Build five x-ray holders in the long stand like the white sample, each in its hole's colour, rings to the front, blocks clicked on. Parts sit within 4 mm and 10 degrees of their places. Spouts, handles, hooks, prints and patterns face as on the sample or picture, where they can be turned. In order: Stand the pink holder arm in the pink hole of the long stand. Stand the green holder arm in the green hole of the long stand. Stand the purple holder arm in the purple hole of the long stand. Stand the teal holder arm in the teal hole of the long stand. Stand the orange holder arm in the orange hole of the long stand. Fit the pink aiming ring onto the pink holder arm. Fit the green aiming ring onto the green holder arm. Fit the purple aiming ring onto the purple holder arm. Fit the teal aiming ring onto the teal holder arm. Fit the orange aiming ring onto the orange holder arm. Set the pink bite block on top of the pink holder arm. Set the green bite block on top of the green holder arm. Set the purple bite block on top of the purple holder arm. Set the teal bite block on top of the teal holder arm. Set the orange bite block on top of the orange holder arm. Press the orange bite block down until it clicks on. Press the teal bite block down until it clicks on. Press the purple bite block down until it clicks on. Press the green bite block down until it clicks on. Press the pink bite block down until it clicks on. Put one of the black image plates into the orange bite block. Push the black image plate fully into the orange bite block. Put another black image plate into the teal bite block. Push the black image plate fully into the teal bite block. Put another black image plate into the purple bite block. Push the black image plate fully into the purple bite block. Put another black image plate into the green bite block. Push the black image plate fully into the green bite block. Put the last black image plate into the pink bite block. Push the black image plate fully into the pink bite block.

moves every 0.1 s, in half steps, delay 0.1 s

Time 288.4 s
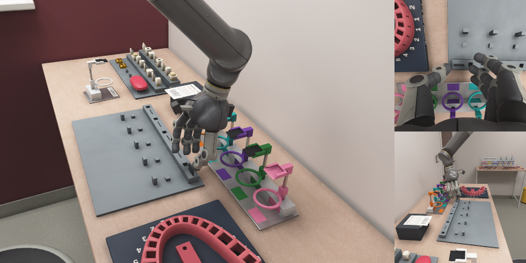C534 R505631415475596493460496591040t500467676i530539678m500531679r470539678e444506409

R500518500
R499534498
R499536498
R500526500
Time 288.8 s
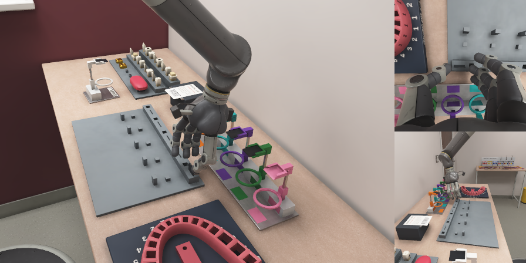C534 R505635415474596493459496591040t500467676i530539678m500531679r470539678e445509409

R500516500
hold
hold
hold
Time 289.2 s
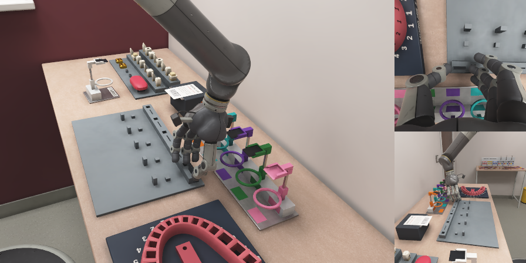C534 R505639415474596493459496591040t500467676i530539678m500531679r470539678e446511409

Rt500508500m500490500
hold
hold
hold
Rt500505500m500493498
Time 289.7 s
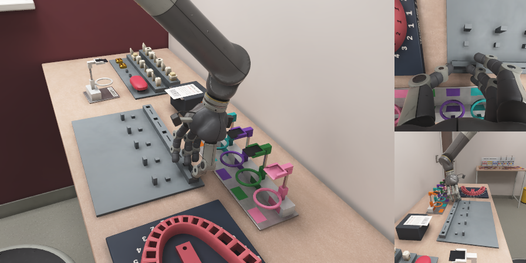C534 R505639415475596493459496591028t500473676i530539678m500524679r470539678e446511409

Rt500507500m500490497
Rt500509500m500487495
Rt500511499m500485494
Rt500511497m500483493
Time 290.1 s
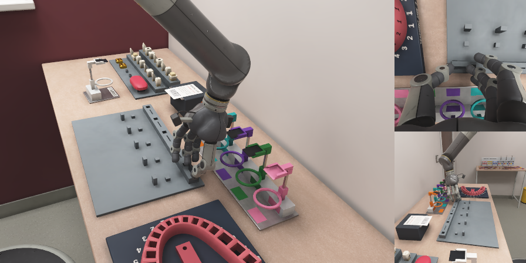C534 R505639415475596493459496591026t500474677i530539678m500524679r470539678e445511408

Rt500512495m500481492
hold
hold
R500482500
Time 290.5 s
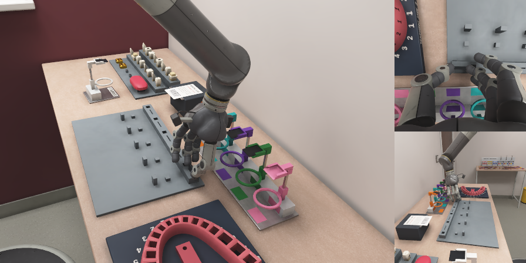C534 R505639415475596493459496591025t500474677i530539678m500523678r470539678e446511409

R500464500
R500448500
R500446497502500496500
R508460484506498485500
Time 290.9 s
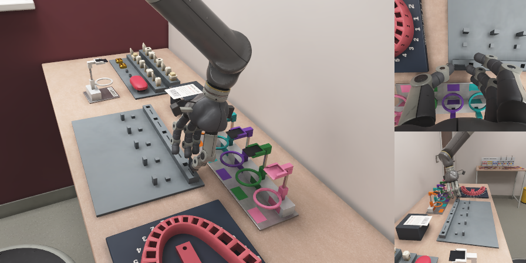C534 R505631415475597494459496591025t500474677i530539678m500523678r470539678e444506408

R514478472512498476500
R517486465515500469500
R518486464515500466500e470442450
R517486465517500465500e471450444
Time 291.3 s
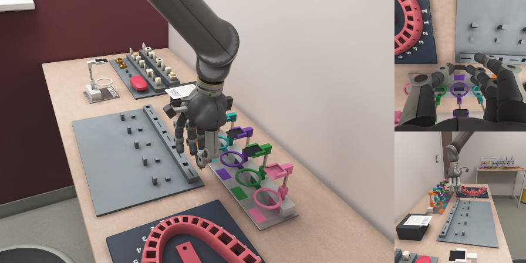C534 R508626409494600502458496591025t500474677i530539678m500523678r470539678e439494401

R517486465518500467500
R517488462516500468500
R518490464515500466500
R517490465517500465500
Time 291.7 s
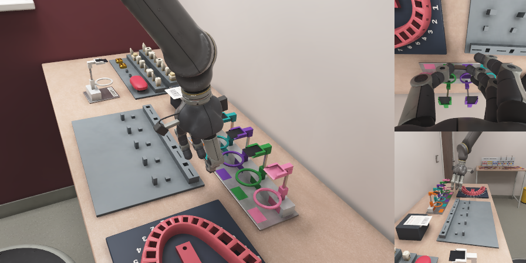C534 R513623402519597514457495590025t500474677i530539678m500523678r470539678e433485387

R517490465517498465500
R518488464516498468500
R518490467516500468500
R517492470516500468500
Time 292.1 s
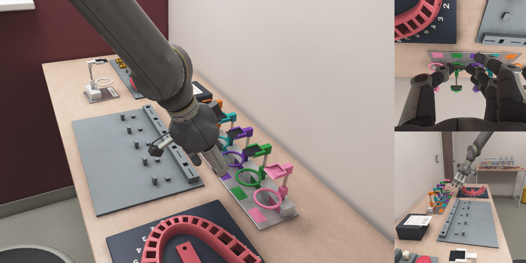C534 R517620395542587525455496589025t500474677i530539678m500523678r470539678e427485365

R517492470516500468500
R518492467516498468500
R518492467516498468500
R519490466517500465500
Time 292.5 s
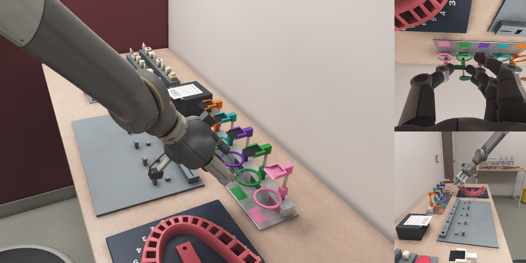C534 R522618388560572534454497589025t500474677i530539678m500523678r470539678e418496339

R521490467517500465500
R519492468518498467500
R517492470515498469500
R519494471514500472500e435642449
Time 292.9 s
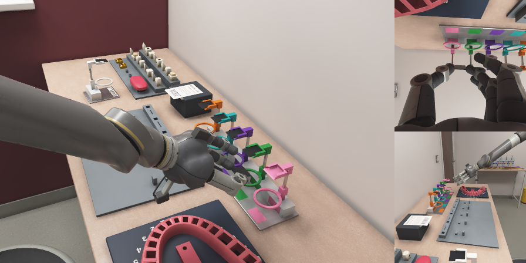C534 R526616381575552541453497588025t500474677i530539678m500523678r470539678e403522316

R526500485512500476500e457628475
R530510497508500484500
R524512502504500489500
R514508502
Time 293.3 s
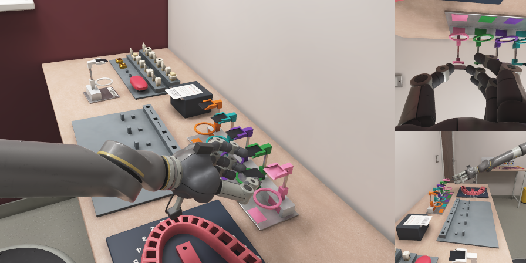C534 R532615379581538545452498588025t500474677i530539678m500523678r470539678e394547309

R506500501502500496500
hold
hold
R500500500
